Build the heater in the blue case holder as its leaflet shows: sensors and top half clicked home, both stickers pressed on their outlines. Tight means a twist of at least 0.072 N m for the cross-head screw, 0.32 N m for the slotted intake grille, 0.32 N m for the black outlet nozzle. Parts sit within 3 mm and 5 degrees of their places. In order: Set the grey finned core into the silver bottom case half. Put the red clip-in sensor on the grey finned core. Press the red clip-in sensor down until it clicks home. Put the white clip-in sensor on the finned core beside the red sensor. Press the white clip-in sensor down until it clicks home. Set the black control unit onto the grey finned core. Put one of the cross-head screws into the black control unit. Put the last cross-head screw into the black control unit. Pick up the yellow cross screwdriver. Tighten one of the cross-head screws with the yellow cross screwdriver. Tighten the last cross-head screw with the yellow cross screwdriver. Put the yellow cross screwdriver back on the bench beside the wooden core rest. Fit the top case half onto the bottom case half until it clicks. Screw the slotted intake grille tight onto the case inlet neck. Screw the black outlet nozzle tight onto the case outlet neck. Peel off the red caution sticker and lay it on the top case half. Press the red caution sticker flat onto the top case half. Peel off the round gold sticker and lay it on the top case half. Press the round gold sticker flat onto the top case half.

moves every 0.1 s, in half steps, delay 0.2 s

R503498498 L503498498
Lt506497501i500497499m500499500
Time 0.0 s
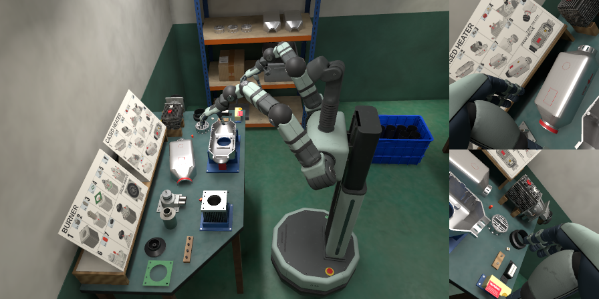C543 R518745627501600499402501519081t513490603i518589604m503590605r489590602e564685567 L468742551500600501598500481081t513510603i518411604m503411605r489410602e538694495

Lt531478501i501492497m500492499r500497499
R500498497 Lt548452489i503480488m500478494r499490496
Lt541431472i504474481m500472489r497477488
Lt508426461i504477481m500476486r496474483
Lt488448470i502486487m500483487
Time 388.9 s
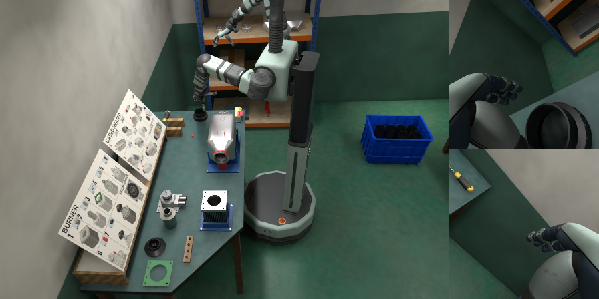C543 R482729723500600500401500510081t513481599i517595602m503599600r489599597e547636687 L441799668500600500534500406081t513514601i518407602m503406604r489406600e463694605

Ri500503497
Ri500503497
Ri501503497
Ri501503497 L502498496
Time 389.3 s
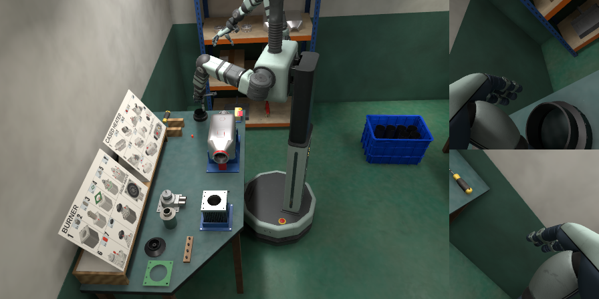C543 R482729723499600500401500510081t513481599i517595602m503599600r489599597e547636687 L441799668500600500534500406081t513514601i518407602m503406604r489406600e463694605

R501498494i500503497 L501498494
Ri500503497
Ri500503497
Ri500503497
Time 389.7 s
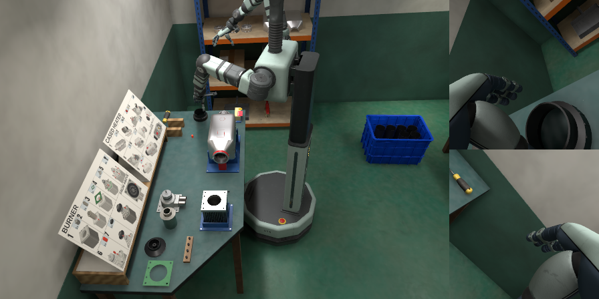C543 R482729723500600499401500510081t513481599i517595602m503599600r489599597e547636686 L441799668500600500534500406081t513514601i518407602m503406604r489406600e463694605

Ri500503497
Ri500503497 L499506498
Ri500503497 L496520501
R500498497i501503497 L494532502
Ri501503497 L491536502
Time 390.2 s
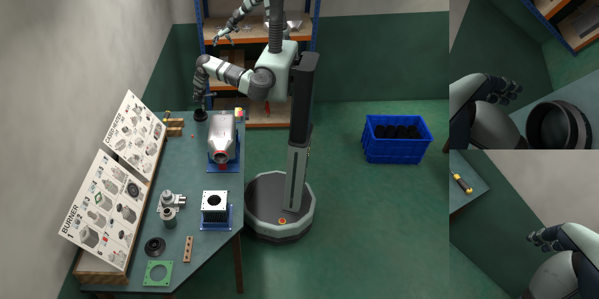C543 R482729723500600499401500510081t513481599i517595602m503599600r489599597e547636686 L440801668500600500534500406081t513514601i518407602m503406604r489406600e463696605

Ri500503497 L493534501
Ri500503497 L497530500
Ri500503497 L500524500
Ri500503497 L502518499
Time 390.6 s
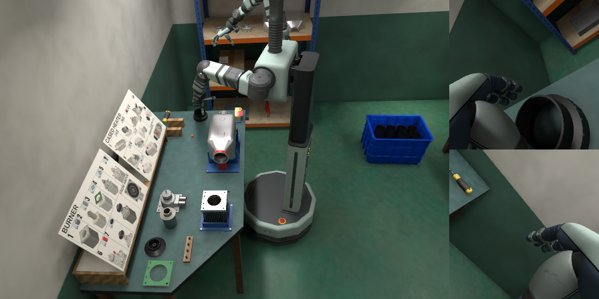C543 R482729723500600499401500510081t513481599i517595602m503599600r489599597e547636686 L438808669500600500534500406081t513514601i518407602m503406604r489406600e463704606

Ri500503497 L500510497
Ri500503497
Ri501503497
Ri501503497
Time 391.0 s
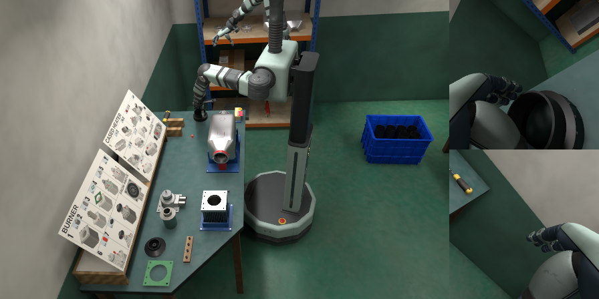C543 R482729723500600499401500510081t513481599i518594602m503599600r489599597e547636686 L438811669500600500534500406081t513514601i518407602m503406604r489406600e463707606

Ri500503497
Ri500503497 Lt500497502i500505503m500504502r500503502
Ri500503497 Lt500496502i500507503m500506502r500504502
Ri500503497 Lt500495502m500506501r500505502
Ri500503497 Lt500495502i500505501m500505500r500505501
Ri500503497 Li500505500m500505500
Ri500503497 Li500504500m500505500r500505500
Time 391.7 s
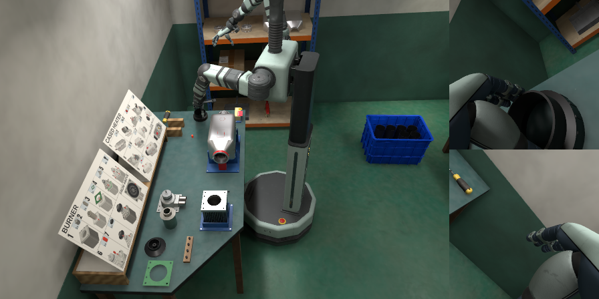C543 R482729723500600499401500510081t513481599i517595602m503599600r489599597e547636686 L438811669500600500534500406081t513510603i518413605m503413605r489410602e463707606

Ri501503497 Lt500497500i500505500m500505500r500505500
Ri501503497 Lt500494500i500505500m500505500r500505500
Ri500503497 Li500505500m500505500r500505500
Ri500503497 Lt499500500i501500500m500501500r500505500
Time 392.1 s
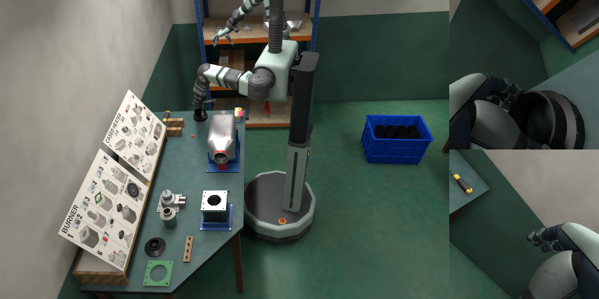C543 R482729723500600499401500510081t513481599i517595602m503599600r489599597e547636686 L438811669500600500534500406074t513506604i517420605m503418605r490417602e463707606

Ri500503497 Lt500492502i500504501m500502500r500507500
Ri500503497 Lt500482502i500508501m500504500
Ri500503497 Lt501476501i499512500m500506500
Ri500503497 Lr500503500
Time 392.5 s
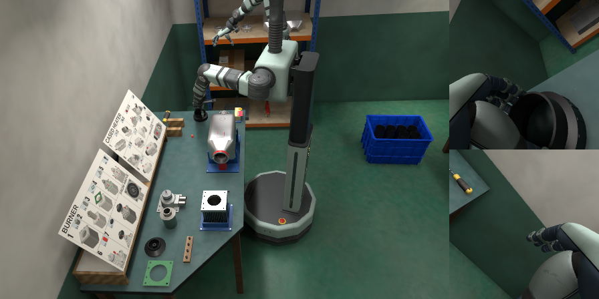C543 R482729723500600499401500510081t513481599i517595602m503599600r489599597e547636686 L438811669500600500534500406071t513504605i518422606m503420605r490424602e463707606

Ri500503497 Li499513501m501507500r500504500
Ri501503497 Lt500480501i500513501
Ri501503497
Ri500503497
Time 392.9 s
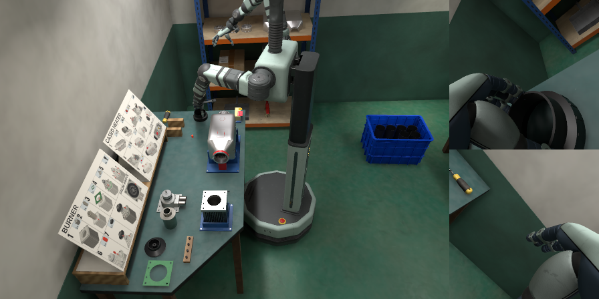C543 R482729723500600499401500510081t513481599i517595602m503599600r489599597e547636686 L438811669500600500534500406069t514502605i518422605m503420605r489424602e463707606

Ri500503497
R505502503494506499500i500503497e489504506 L502482496
R511510517482518499500i500503497e477510513 L502452496499498498500
R515518529470530498500i500503497e470518526 L499432496497492492500
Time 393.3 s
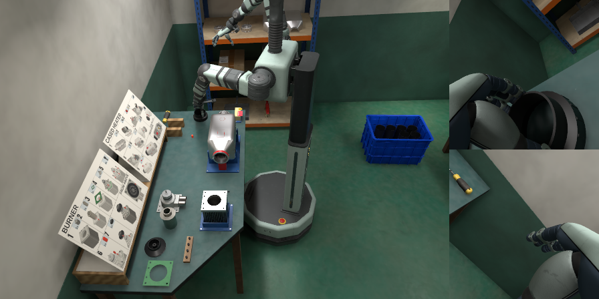C543 R482730723500600498401500512081t513481599i517595602m503599600r489599597e547636687 L438810669500600500534500406069t513502605i518422606m503420605r489424602e463706606

R520522538462540497500i500503497e485524545 L497430490494482482500
R522524541458544498500i501503497 L496438485490470472500
R524526540458544498500i501503497 L495452481487462464500
R525526541456544496500i500503497 L495462478486456460500
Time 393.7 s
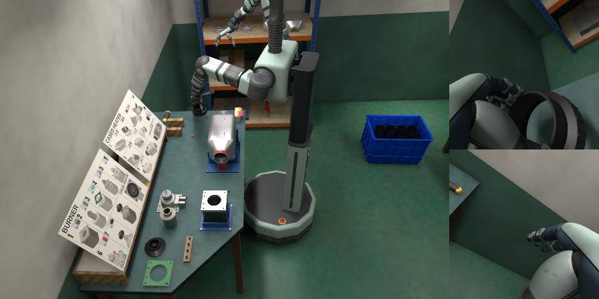C543 R486734730497596472408509538081t513481599i517595602m503599600r489599597e544641695 L438796667513599496545491411069t513502605i518422606m503420605r489424602e462694603

R524526540456544496500i500503497 L494466477485456458500
R523528538458544498500i500503497 L494466477485456458500
R524528537459544497500i500503497 L494466477485456458500t499479501i499512500r501504500
R525528539459544497500i500503497 L494466477485456458500
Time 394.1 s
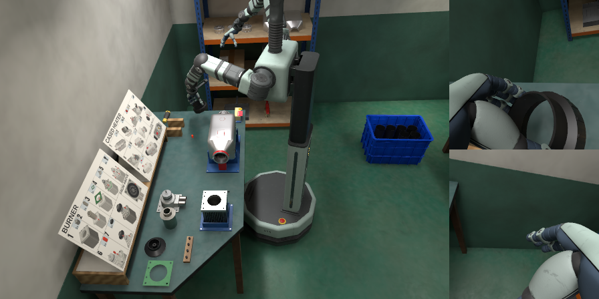C543 R490740739485582445425527560081t513481599i517595602m503599600r489599597e551649709 L438788663544590495564465432069t513502605i518422606m503420605r489424602e460691599

R525526539458544498500i500503497 L496466475486456460500
R527528537458544498500i500503497 L499466476486456460500
R526528536458544498500i501503497 L497468474485456458500
R526526536458544498500i501503497e523552538 L497468474486458457500
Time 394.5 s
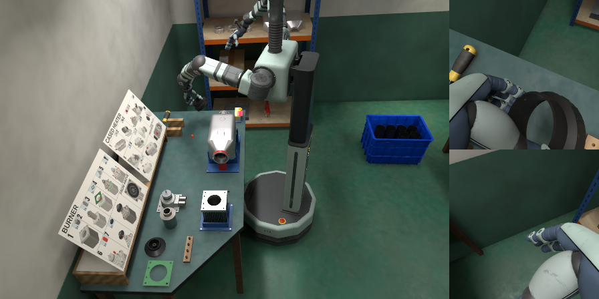C543 R495746747466562429448550569081t513481599i517595602m503599600r489599597e559659719 L437780659569572506568438460069t513502605i518422605m503420605r490424602e458691595

R526526536456544496500i500503497 L497468474488458459500
R525528534456544496500i500503497e524554530 L499468473486458460500
R523528533458544498500i500503497e524554527 L500468472485456458500
R526528533458544498500i500503497e523552523 L500468474485456458500
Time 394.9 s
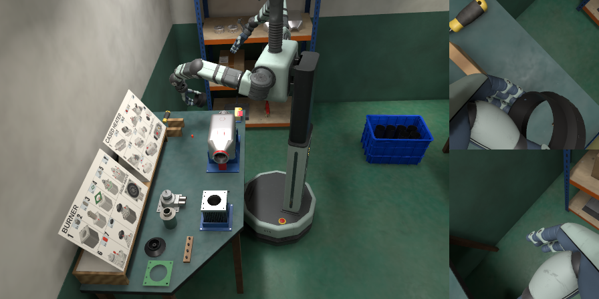C543 R499751756443539428472573562081t513481599i517595602m503599600r489599597e565670726 L437773654584549525553416487069t513502605i518422605m503420605r490424602e455694590

R526526533458544498500i500503497e523552520 L502468473485458458500
R528528532456544496500i500503497e521552517 L503468472486458460500
R525526531456544496500i500503497e518550514 L503468472486456460500
R524526530458544498500i501503497e521550511 L503468472485456458500
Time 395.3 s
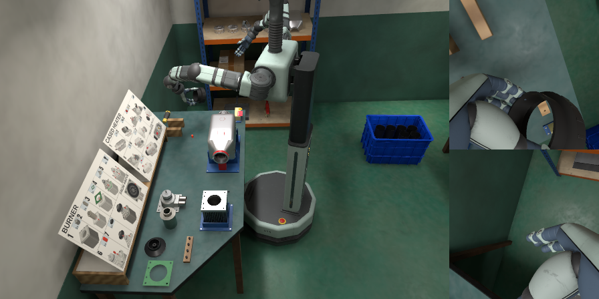C543 R504757764421519441491591541081t513481599i517595602m503599600r489599597e570680731 L437766650583526548524404511069t513502605i518422605m503420605r490424602e453696584

R522526528458544498500i501503497e522548508 L503466472485458458500
R524524527459542497500i500503497e519542505 L504466473485458458500
R521518524465536497500i500503497e514536504 L506466475488456459500
R514512514476524499500i500503497e507526502 L506466475488456459500
